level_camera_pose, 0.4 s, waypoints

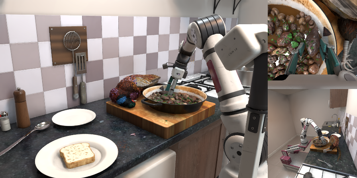R 192 369 1177, -28 95 12, 13 -9 99, 48. Camera 1370, 0 29 96, 100 0 0
R548592544472595512513491599048

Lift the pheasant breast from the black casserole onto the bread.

R548587544472595512513491599043
